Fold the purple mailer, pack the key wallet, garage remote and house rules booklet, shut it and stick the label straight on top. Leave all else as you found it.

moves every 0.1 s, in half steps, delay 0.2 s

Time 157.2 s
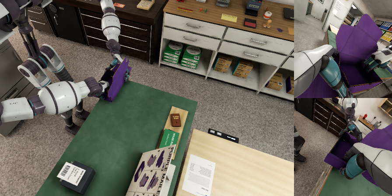C554 R433750435498600495534505594004t522548651i530572652m506573652e348658343 L450751481467545417407500537119t520521647i530358646m506364653e417678634

Lt503497501
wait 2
Rt502518494i500492498m500499500
Rt501514496i500496499m500500501
R502514504t501510497i500498499m500502501
R502514504t501508498i500499500
Rt501507498i501500500m500502500
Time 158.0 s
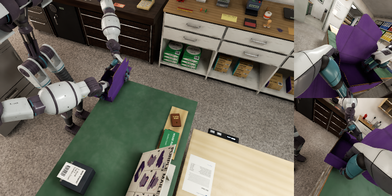C554 R433750435498600495534505594004t522548652i529572653m506573652e348658343 L450751481467545417407500537119t520521647i530358646m506364653e417678634

Rt500506498i500501500
Rt500505499m500502501
hold
Rt500504499
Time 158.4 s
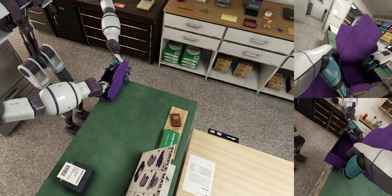C554 R434751435498600495534505594007t522546652i530573653m506575653e348659343 L450751481467545417407500537119t521521647i530358646m506364653e417678634

Ri501500500
Rt500504499
R496502507t500501500i500500501
R494500513500502500500t500499500i499500500
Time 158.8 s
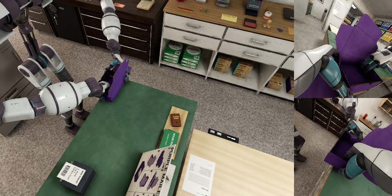C554 R434751435498600495534505594010t522545653i530574653m506576654e348659343 L450750481467545417407500537119t521521647i530358646m506364653e417678634

R486498514m500501500
R477496515i500500499m500501500e494492495
R467498514m500499500
R466498516t502505499m500498500
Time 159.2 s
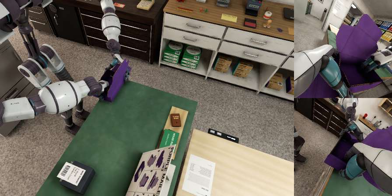C554 R432751437498600495535506594015t520540654i529575653m506577654e348659343 L450750481466545417407500537119t522521647i530358646m506365653e417678634

R464500514t502506499
R470502514t502507499i500499500
R479502509t503508498
Rt503508498
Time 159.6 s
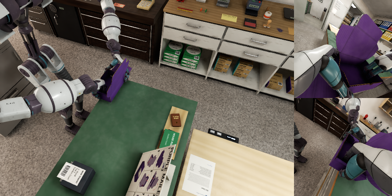C554 R425750440498600495535505594015t520540654i529576653m506576654e345658342 L450750481466545418407499538119t522521647i530358646m506365653e417678634

Rt503509498i500498500
Rt503509498
Rt502508498i500501501
R500502503t502516495i500496499m500497499
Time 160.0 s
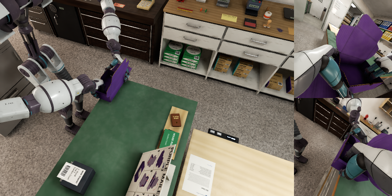C554 R424751440498600495535506594013t521542653i529576653m506576654e343658341 L449750481466545418408499538119t522522647i530358646m506365653e417678634

R499504502t503524491i500490496m500494497
Rt504527490i500487495m500493497
R500502503i500489496m500494498
hold
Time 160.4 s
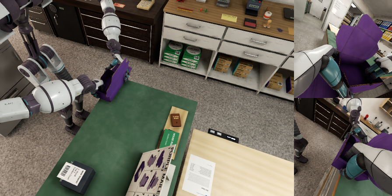C554 R423751439498600495535506594005t521547652i529572652m506572652e343658341 L450750481466545418408499538119t521521647i530358646m506365653e416678634

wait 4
Lt501498501i500501500m500504501
Lt501500500i500500501m500501500
Lt500501500i500499500m500499500
Lt500501499i500499499m500499499
Lt499501499i500500499
Lt500501499i500499499m500499499
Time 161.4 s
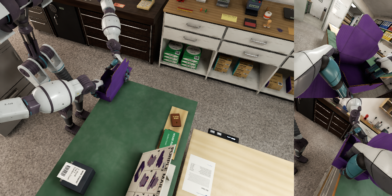C554 R423751439498600495535506594004t521547652i530572652m506572653e343658341 L450750481466545418408499538119t520523646i530356646m507364653e416678634

Lt503505497i500495495m500495496
Lt504510494i500490491m499493493
Lt504515489i500488489m499490490
Lt498512486i500489490m499489490
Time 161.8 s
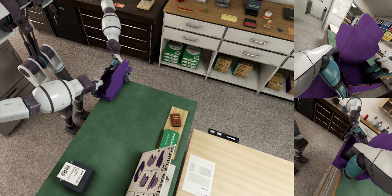C554 R423751440498600495535505594004t521548652i530573653m506572653e343658341 L450751481466545418407499538119t521526644i530354643m506361650e417678634

Rt503521492i500488496m500494498 Lt498510485i500492493m500486489
Li500497498
Lt503504492
Lt506507491i500502502
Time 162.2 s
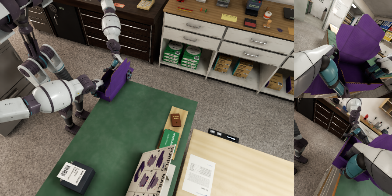C554 R424751440498600495535505594004t521548652i530573653m506572653e343658341 L450751481466545417407499537119t517537634i530341631m506346637e417678634

Lt508508490i500502502
Rt502521492i499486495 Lt509510489
Lt509510489i500501501
Lt509511488
L502498507t504506495
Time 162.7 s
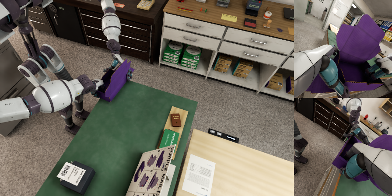C554 R423751440498600495535505594003t521548652i530573653m506572653e343658341 L450751481466545417407499537119t518538634i530343633m506342634e417677634

L507496522t502502498e481498516
L513492534t501501500e472496524
L515492539e476490525
L515494539e490476521
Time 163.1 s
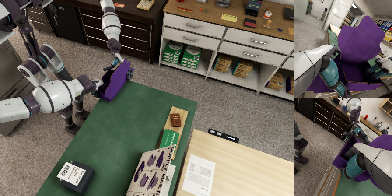C554 R424751440498600495535505594003t521548652i529573653m506572653e343658341 L451750483466545417407499537119t521541632i530343633m506342634e416677635

L513490537e504460517
L510466540
L502448547
L500434550
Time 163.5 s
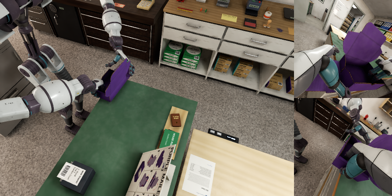C554 R424751440498600495535505594003t521548652i529573653m506572653e343658341 L454747491467545417407499537119t522542632i530343633m506342634e413673639

L498438548
L498462530
L498486509
hold
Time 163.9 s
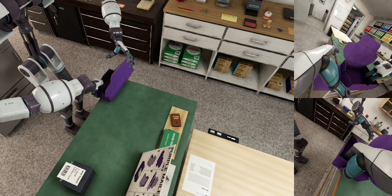C554 R423751440498600495535505594003t521548652i529573653m506572653e343658342 L454735502467545417407499537119t522542632i530343633m506342634e412657647

hold
hold
hold
Lt505496503i500499499
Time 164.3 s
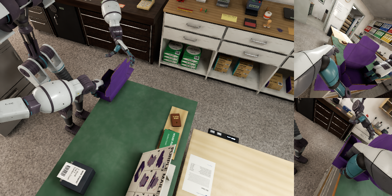C554 R424751440498600495535505594003t521548652i529573653m506572653e343658342 L454734502466545417407499537119t522542632i530343634m506342634e412655648

Rt501520492 Lt541470512i502494497m500494501
Lt573431506i505486492m500483500
Lt577394483i506484489m500478497
Lt537376456i505489492m501477492
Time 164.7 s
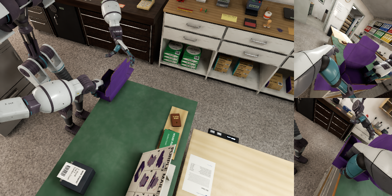C554 R423751440498600495535505594003t521548652i529573653m506572653e343658342 L454734502466545417407499537119t544528641i531339632m506339635e412655647

Lt487392449i503494495
Lt467432466i502496496
Lt476473488i499502503m500500501
Lt489503507i492528524m499521516
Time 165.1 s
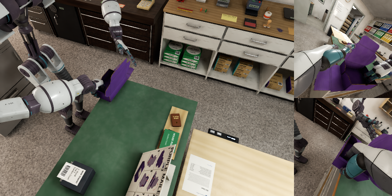C554 R423751440498600495535505594003t521548652i529573653m506572653e343658342 L454734502466545417407499537051t597389596i537325621m506312627e412655647

Lt490525518i487568538m499586525
Lt477542518i491601529m501625487
Lt463553505i496587511m503606453
Lt461547493m503552446
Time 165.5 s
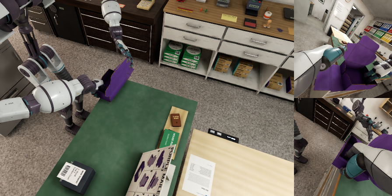C554 R423751440498600495535505594003t521548652i529573653m506572653e343658342 L454734502466545417407499537003t574389605i527367652m505365653e412655647

Lt473532492
Lt488513496i500506498m500503491
Lt495502496i501504499m500500494
L500478500t498501498
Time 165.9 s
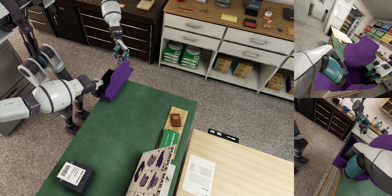C554 R423751440498600495535505594003t521548652i529573653m506572653e343658342 L454734502466545417407499537000t534444605i525434655m508446598e412655647

L502440501
L502410501t498501498i500503499
L500400500t498500498i500504499
L498416499t499500498
